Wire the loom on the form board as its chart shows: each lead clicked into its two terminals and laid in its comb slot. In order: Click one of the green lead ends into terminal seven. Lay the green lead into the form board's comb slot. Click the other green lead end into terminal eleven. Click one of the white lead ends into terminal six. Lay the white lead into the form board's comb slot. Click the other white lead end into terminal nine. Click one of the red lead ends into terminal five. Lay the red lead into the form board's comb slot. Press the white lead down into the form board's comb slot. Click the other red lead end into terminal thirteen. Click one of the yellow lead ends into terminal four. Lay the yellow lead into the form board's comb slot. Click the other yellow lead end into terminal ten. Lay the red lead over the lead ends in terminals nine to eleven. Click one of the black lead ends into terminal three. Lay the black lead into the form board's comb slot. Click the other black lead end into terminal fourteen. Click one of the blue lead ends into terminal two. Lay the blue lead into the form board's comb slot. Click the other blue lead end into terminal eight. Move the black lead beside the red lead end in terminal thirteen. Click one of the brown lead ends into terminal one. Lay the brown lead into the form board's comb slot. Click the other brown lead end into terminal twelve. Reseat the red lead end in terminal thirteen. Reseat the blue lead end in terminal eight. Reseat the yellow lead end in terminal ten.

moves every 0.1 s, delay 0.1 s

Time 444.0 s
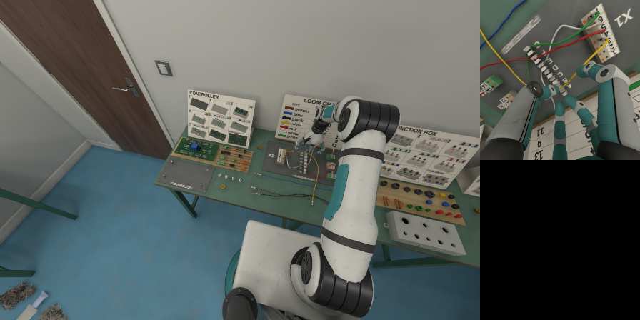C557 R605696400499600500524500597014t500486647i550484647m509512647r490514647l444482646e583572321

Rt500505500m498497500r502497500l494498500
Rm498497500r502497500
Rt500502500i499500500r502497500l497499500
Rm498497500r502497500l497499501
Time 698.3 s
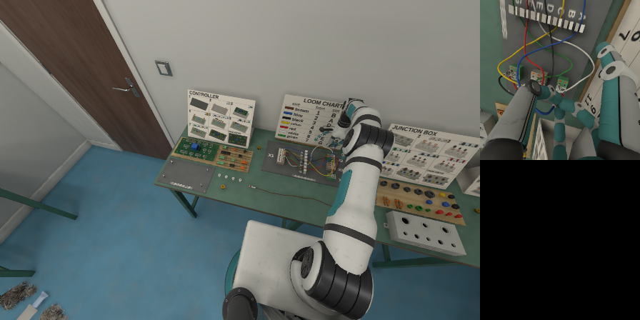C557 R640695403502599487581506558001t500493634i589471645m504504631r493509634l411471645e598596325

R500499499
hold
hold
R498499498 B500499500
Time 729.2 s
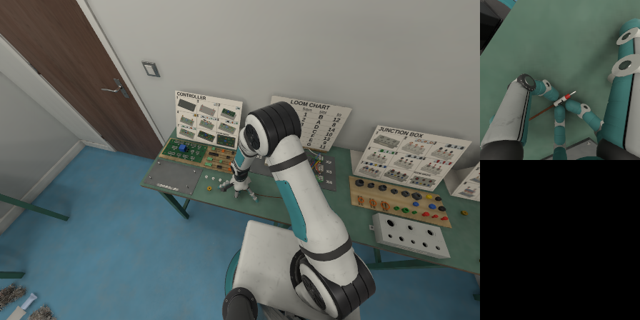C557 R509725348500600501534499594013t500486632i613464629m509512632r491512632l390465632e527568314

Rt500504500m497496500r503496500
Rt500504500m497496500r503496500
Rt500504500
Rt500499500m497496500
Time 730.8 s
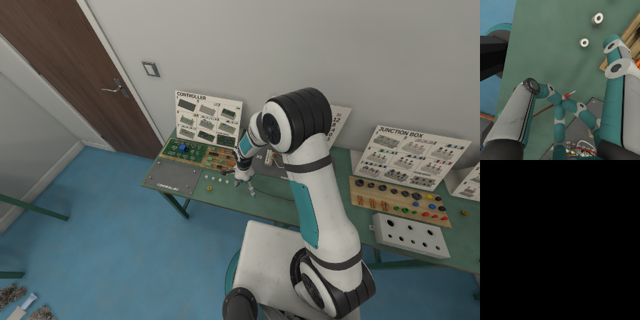C557 R517702355501600497579501561004t500491632i596469641m507508633r493508633l402468641e537553306

R533499526498533500500
R535503527498532500500
R534508527498532500500
R532514525499532500500
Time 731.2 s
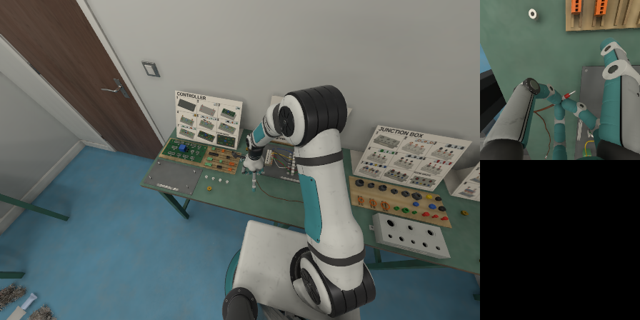C557 R529703365499600493598502522004t500491632i594469642m507508633r493508633l403468642e546558313

R530520523499532500500
R527524520499531501500
R523526516499526501500
R516524511500519500500
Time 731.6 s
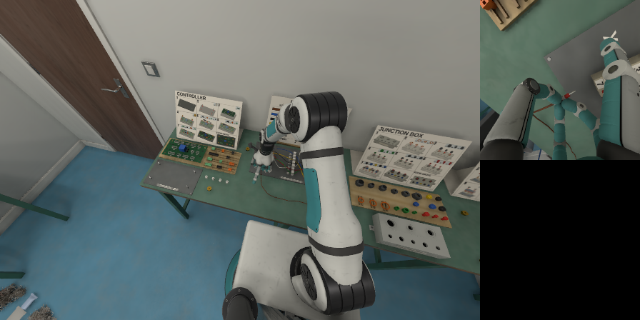C557 R541712375495600492597503475004t500491632i594469642m507508633r493508633l403468642e553568322

R509517506500511500500
R503507501
R501501499
hold
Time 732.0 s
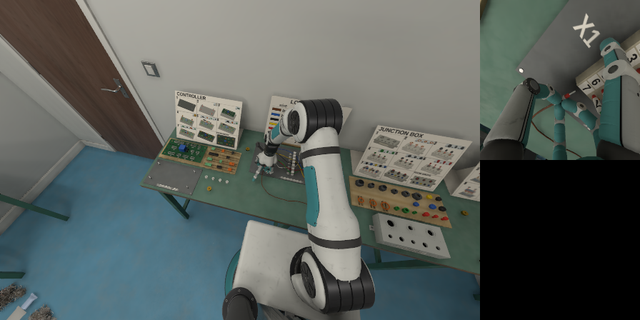C557 R544719377494599492592503462004t500491632i594469642m507508633r493508633l403468642e554572324

R501499499501500500500
hold
hold
R501498502t500504497m496496495r504496496
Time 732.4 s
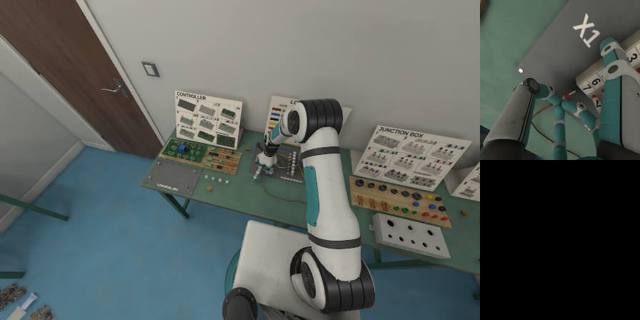C557 R544719377494600493592503462004t500491632i594469642m507508633r493508633l403468642e554572324

R502498506t500507496i498500501m494494494r505494495
R503499506i497501502r505494494l496499498
R502499505i496501502l497499498
R501498503t500506495m494493493
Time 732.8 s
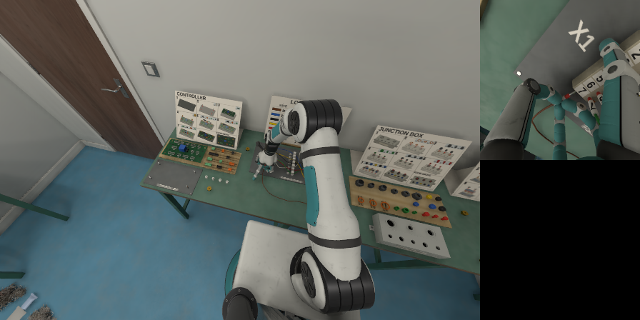C557 R545719380494600493592503462004t500492632i592470644m506508633r493508633l401468640e555573325

R501497503499499498500i498501501m495493493
R500495504496499492500t500507495m496493494r506493494l501500500
R498494505494499485500
R497494507494499481500i499500501l502501501
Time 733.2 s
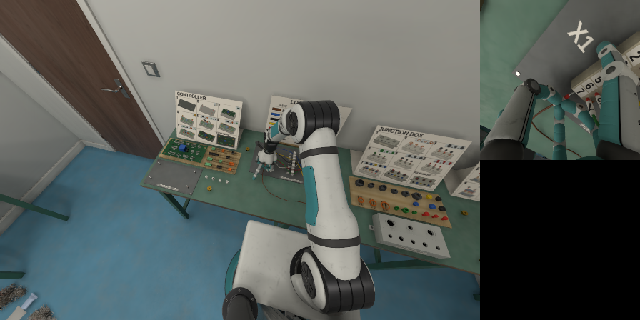C557 R544718380501599488593494463004t500492632i590471645m505509633r493508633l401468640e551576326

R496494508494499480500l505502503
R496495509495499480500
R496496509496499481500
R498496508498499487500t500507495l503501501
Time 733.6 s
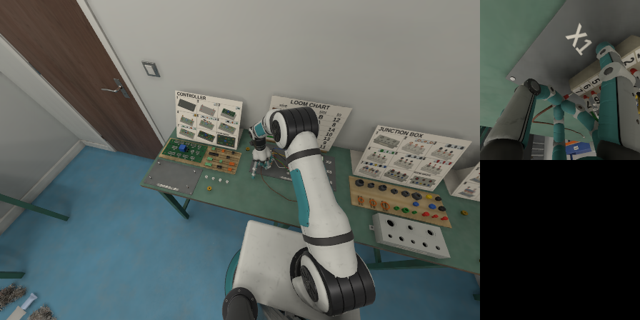C557 R543716383532592479586462466005t500492632i589471645m502511633r491508633l406469643e541585328

R500496507501499494500
R502495505503499498500l503501501
R502495503503499498500l503501501
R502495504503499498500
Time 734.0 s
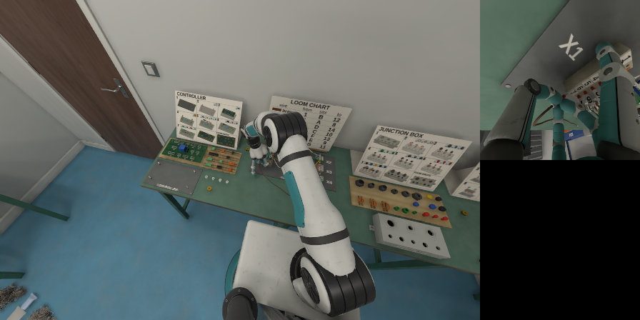C557 R543715385538591481584458466001t500491633i589471645m505505630r492507633l409471644e540585327

R502496504503499499500
R502497504
R502498504
R502499502
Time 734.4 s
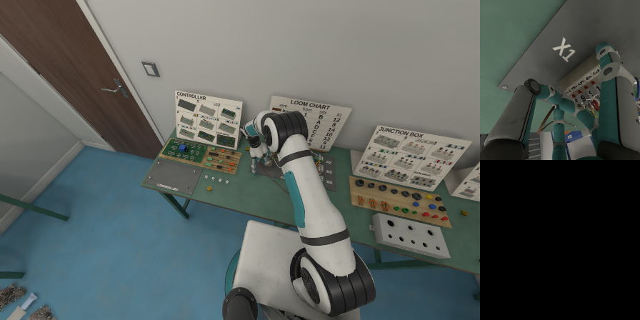C557 R544714387539591484584458466001t500492633i589471645m504504630r492508633l411471645e540585327

hold
hold
hold
hold
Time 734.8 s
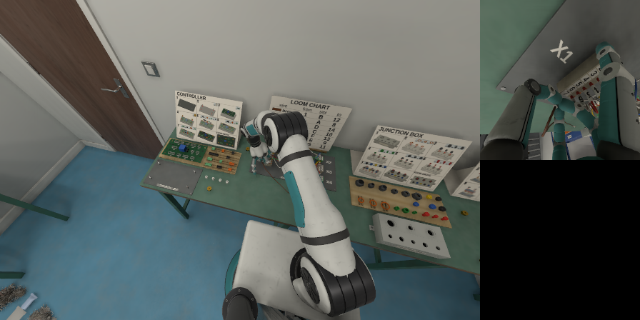C557 R544714388539591484584458466001t500492633i589471645m504504630r492508634l411471645e540585327

R500497496t500508493m496497497r507492493
R499494493t500509493m496496497r508492492
R498488493
R498483495500498502500
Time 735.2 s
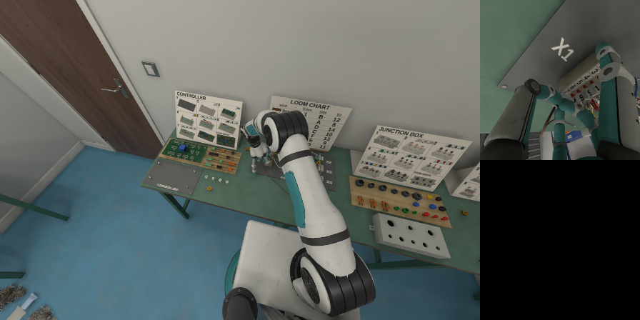C557 R544712386539591484584458466001t500492633i589471645m504504630r493509634l411471645e540583326

R499479500499491507500
R501479504498483513500
R506485515496478517500
R510493526494475519500
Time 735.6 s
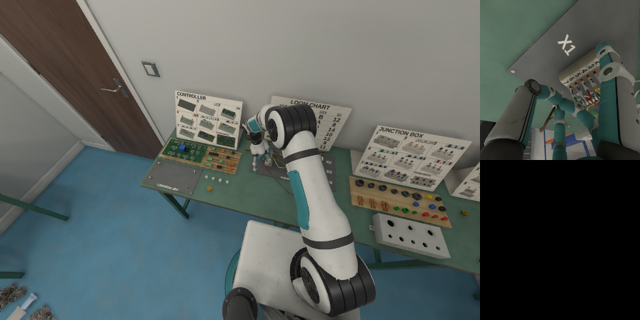C557 R543704389526596488595472487001t500492633i589471645m504504630r493509634l411471645e544574324

R512498533492474519500
R512498534491474518500
R510498529490477516500
R509499523490480512500
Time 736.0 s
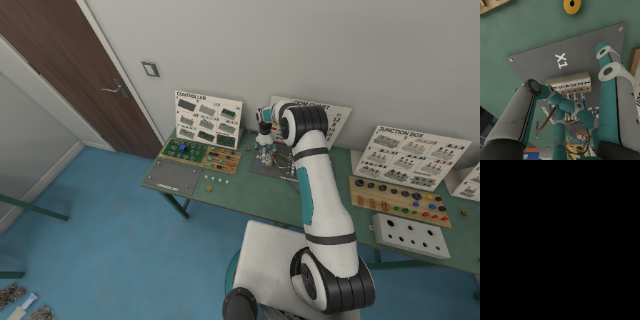C557 R547704403506598481597499525001t500492633i589471645m504504630r493509634l411471645e553586330

R509500519492483510500
R513503513494489507500
R517507506497494504500
R517510500
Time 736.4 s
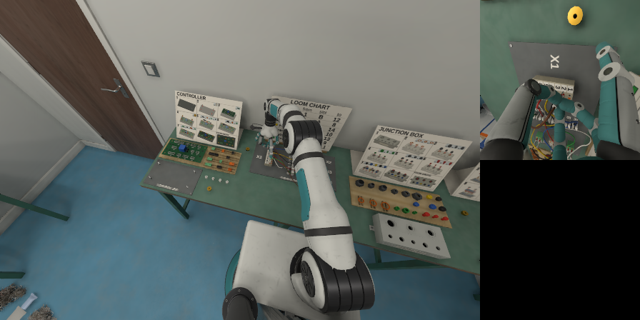C557 R551705409500596472591511540001t500492633i589471645m504504630r493509634l411471645e557602334

R515509497500499500500
R509505497
R504501498
hold
